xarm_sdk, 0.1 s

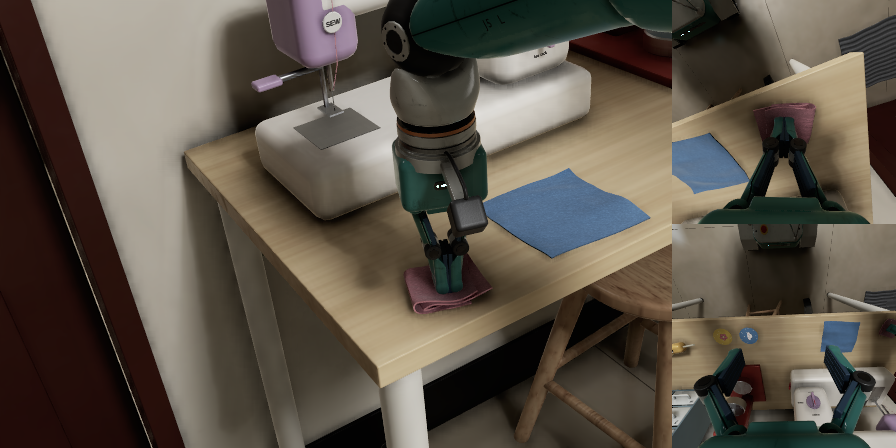R 550 24 989, 0 0 -100, 0 100 0, 96. L 627 374 768, 0 0 -100, 40 92 0, 0. Camera 134 689 1214, 77 -33 -54, -47 -87 -13
right.set_servo_cartesian([549.6, 23.8, 988.8, 180.0, -0.1, -180.0])
right.set_gripper_position(850)
left.set_servo_cartesian([627.5, 374.2, 768.2, 180.0, 0.0, 156.5])
left.set_gripper_position(0)

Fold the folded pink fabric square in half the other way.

right.set_servo_cartesian([550.0, 24.3, 988.7, 180.0, 0.0, -180.0])
left.set_servo_cartesian([624.6, 374.8, 764.6, 180.0, -0.1, 172.9])
left.set_gripper_position(2)
